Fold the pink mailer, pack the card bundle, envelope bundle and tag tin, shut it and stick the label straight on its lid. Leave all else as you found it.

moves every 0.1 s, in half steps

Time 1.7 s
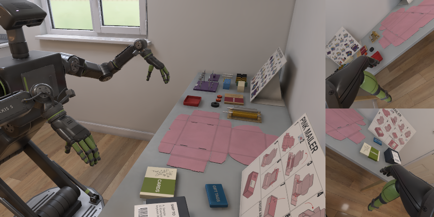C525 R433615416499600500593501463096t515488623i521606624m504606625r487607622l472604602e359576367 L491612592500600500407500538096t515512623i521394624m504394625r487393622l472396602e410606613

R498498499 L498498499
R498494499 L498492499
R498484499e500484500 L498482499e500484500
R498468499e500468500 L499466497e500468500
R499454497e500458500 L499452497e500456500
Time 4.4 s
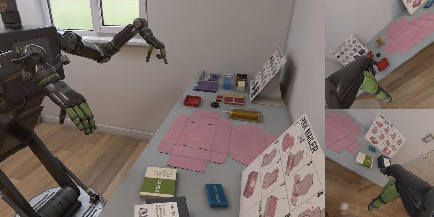C525 R433587416499600500593501463096t515488623i521606624m504606625r487607622l472604602e359548367 L492584592500600500407500538072t515512623i515395624m506455584r489460581l478460584e410577613

Lm500502493l500502477
Lm500501494l501500495
Lm500500496r501500498l501500498
Ri499500500m500496500 Lr501500498l501500498
Ri497500500m500476497r500484501l500495502 Lr500500498
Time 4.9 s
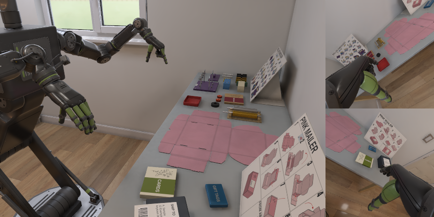C525 R433587416499600500593501463096t515488623i521606624m504605625r487607622l472604602e359548367 L492584592500600500407500538072t515512623i515395624m506456575r490460569l479462561e410577613

Ri496500500m501450480r500456492l502471507 Lr500500498
Ri495500500m502446456r502439465l506443491 Lr500500498l500499499
Rm502467457r503454448l507443463
Rm501489475l504469455 Lr500499499
Rm500498493l501493468
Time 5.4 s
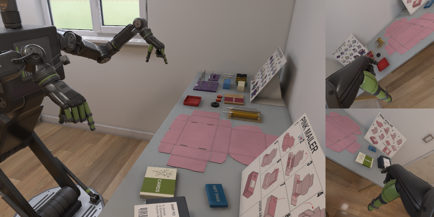C525 R433587416499600500593501463072t515488623i515605624m506545579r490540574l479538573e359548367 L492584592500600500407500538072t515512623i515395624m506456575r490460567l479461559e410577613

Rm500499495l500500490
Rr500501495l501500495
Rr500501496
R504504497501490498500t500510501i500484501l500501498 L498502477500510500500t500490501i500516501
R516514490502470496500t500512501i500483498 L499516430498530499500t500488501i500517498
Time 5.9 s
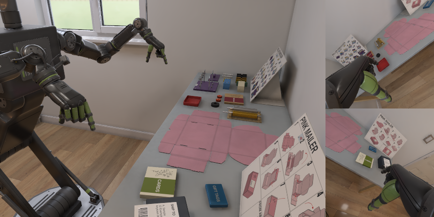C525 R434588416499600500594501465067t515490624i515601625m506544574r490540566l479539559e359548367 L492584591500600500408500540067t515510624i515399625m506456575r490460567l479461559e410577613

R528522485502454496500t500513501i500486495 L503526392496546498500t500487501i500514495
R531526482503448495500t500510496i501487483 L503528378495552497500t500490496i501513483
R532528485503448495500t500511490i501488486 L503530378495554497500t500489490i501511486
R531526487503448495500t500512483i501490490 L504530381493554496500t500488483i501510490
R531526487501448494500t501510486i501491498 L503530383492552498500t501490486i501510498e552512463
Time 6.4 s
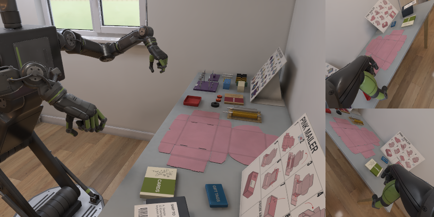C525 R443595413502600503599498511033t516512615i516575608m506544574r490540566l479539559e353552366 L493592560501600496436504577033t516488615i516424608m506456575r490460567l479461559e418575610

R532526485502448492500t501511492i501494500 L504530381492552498500t501489492i501506500e562530444
R532526485504448493500t501511497i501495500 L504530379495552497500t501489497i501505500e565540428
R530526484503448495500t500502499i501496499 L504528379495552497500t500498499i501504499r500500499
R530524484501448494500t500506498i502489496m500500498r500500498l500500498 L504528381493552496500t500494498i502511496m500500497r500500497l500500499
R531524487501448494500t501500500i500499500m501500500r499500500l501500500 L504528384493552496500t501500500i500501500m500500499r500500499l500500501
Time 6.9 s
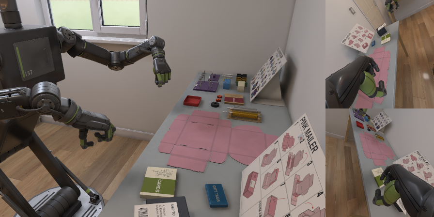C525 R452602409505600507583492555017t517523606i518565607m506544574r490540566l479539559e359556368 L495601527499600491480509598016t516477606i518435607m506456574r490460565l479461559e435584591

R530526488501448494500t500503500i499503501m500500501r500500501l500500501 L504528384495552497500t501497500i499497501m500500501r500500501l500500501
R532526489501448494500m500500501r500500501e564522525 L505528382495552497500
R532526489501448494500t500502500 L505528382495552497500m500500501
R533524487501446494500 L505528382495552497500
R525520490500456496500 L503522405495542497500
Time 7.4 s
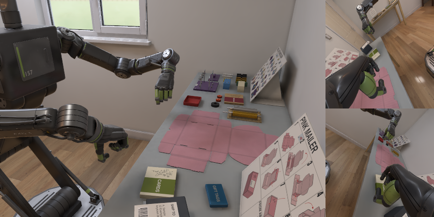C525 R462609406505599512547487587014t517527606i517568608m506544574r490540566l478539560e376563375 L497609495495599488529513595015t517474606i517432608m506456575r490460566l479461560e449584561

R511510496501478498500 L499510453496520498500
hold
R494496504498500499500
L496496503500500500500
hold
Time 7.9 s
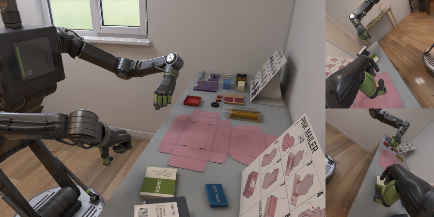C525 R463611405505599513538486592014t517527606i517568608m506544574r490540566l478539560e380563378 L497611489495599487538514592015t517474606i517432608m506456575r490460566l479461560e451583554

L500500500
B502501500
B507506501
B514514502
B523521504
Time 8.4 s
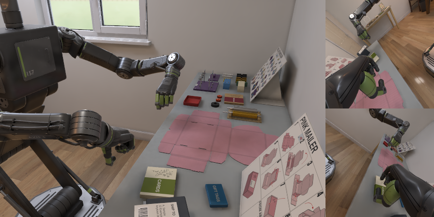C525 R466611406505599513537486592014t517527606i517568608m506544574r490540566l478539560e384564380 L500610490495599487538514592015t517474606i517432608m506456575r490460566l479461560e455583556

B531528505
B537534506
B542539506
R497496501 B546542507
B548544508
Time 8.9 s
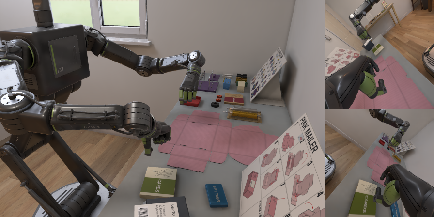C525 R495611419505599513535486592014t517527606i517568608m506544574r490540566l478539560e413563390 L527611503495599487535514592015t517474606i517432608m506456575r490460566l479461560e479583568

B549545508
B549545508
B547544507
B544540507
B539536506
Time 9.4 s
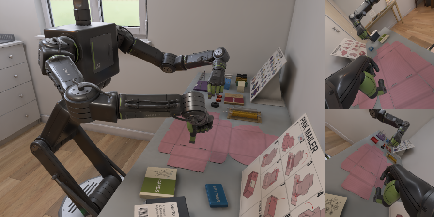C525 R530611436504599513533486593014t517527606i517568608m506544574r490540566l478539560e448563404 L560611521495599487533514593015t517474606i517432608m506456575r490460566l479461560e510583584

B533531506
B526524504
B519517503
B511510502
hold
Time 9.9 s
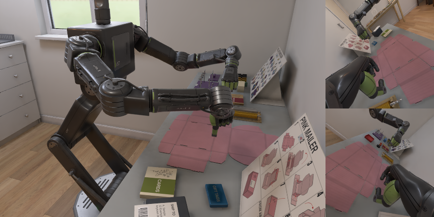C525 R548611445504599513531486594014t517527606i517568608m506544574r490540566l478539560e466563411 L576611531495599486531514594015t517474606i517432608m506456575r490460566l479461560e525583593

hold
hold
hold
hold
hold
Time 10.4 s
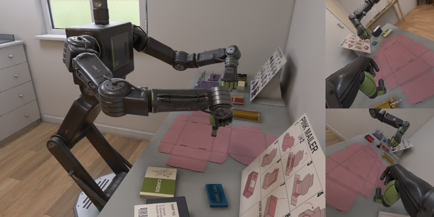C525 R547611444504599513531486594014t517527606i517568608m506544574r490540566l478539560e466563412 L575611530495599487531514594015t517474606i517432608m506456575r490460566l479461560e525583592

hold
hold
hold
hold
R498536504 L498536499
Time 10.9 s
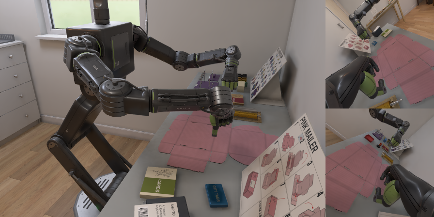C525 R547611444504599513531486594014t517527606i517568608m506544574r490540566l478539560e466563412 L576611530495599487531514594015t517474606i517432608m506456575r490460566l479461560e525583592

R499574506 L498574499
R499592506 L496592498
R501588507 L497586496
R499588506 L497588496
R499584506e518532531 L496584498
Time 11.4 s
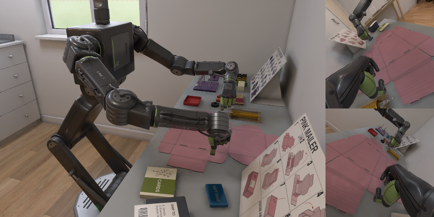C525 R548634446504599514531486594014t517527606i517568608m506544574r490540566l478539560e468574417 L575634529495599487531514594015t517474606i517432608m506456575r490460566l479461560e522590589

R497566505 L497566501
R498546504 L497546501
R497530501 L497532501
R497522501 L497522501
R497510501 L497510501
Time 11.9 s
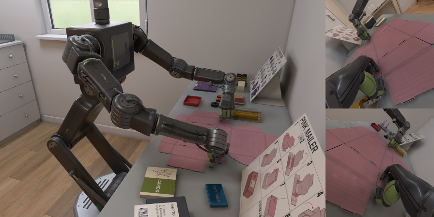C525 R548646446504599514531486594014t517527605i517568608m506544574r490540566l478539560e471579422 L575646529495599487532514594014t518473606i517432608m506456575r490460566l479461560e521591585

Rt500499501 L499504502
L499504502t500501501
Rt500498502
Lt499501502
R498504504 L497502501
R498502504t500498502 Lt499502502
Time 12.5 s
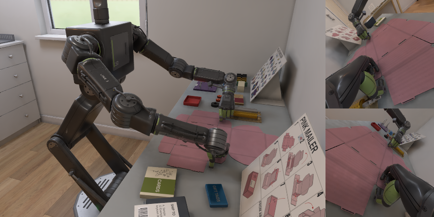C525 R548646446504599513531486594014t517527605i517568608m506544574r490540566l478539560e471579423 L575646529496599487531513594014t518473606i517432608m506456575r490460566l479461560e521591585

R499502506 L496502498t499502502
R500502509t500498502 L496502494
R502502514 L495502488t499502502
R504504520t500499502 L492502485
L492504489
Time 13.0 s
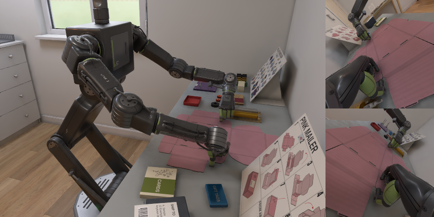C525 R548646448504599513532486594016t517525606i517568608m506544574r490540566l478539560e472579423 L575646527496599487531513594015t517474607i517432608m506456575r490460566l479461560e521592584

R498504508 L494504495
Lt500500501
Rt500501501
R499504506 L495504497
R500498504 L495498497t500499500
R500492504t500502501 L495492497
R500484504 L495484497t501498500
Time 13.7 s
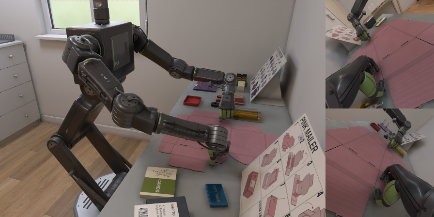C525 R549645449504599513531486594017t517524608i517568608m506544574r490540566l478539560e472579423 L575646527496599488531513594017t516476608i517432608m506456575r490460566l479461560e520592584

R499478506t500504499 L493476496t501497499
R500472509 L492470494
R501466512t501505498 L492466489t501496498
R504462520t501506497 L491462482t501495498
R506460528t501507497 L490460475
